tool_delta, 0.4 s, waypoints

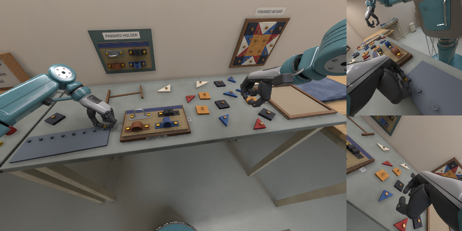R 253 250 309, 0 100 0, -15 0 99, 4, tips 18 33 107, 18 61 108, 6 44 74. L -274 374 295, -1 96 -27, -100 0 4, 3, tips 18 -33 107, 19 -58 108, 6 -44 68. Base. Head -9 46. Camera 382, 0 72 70, 100 0 0

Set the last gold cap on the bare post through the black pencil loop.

R500500500500500500499t500500500i500500500m500499500 L501500489500499500497t500494497i501506497m500500496
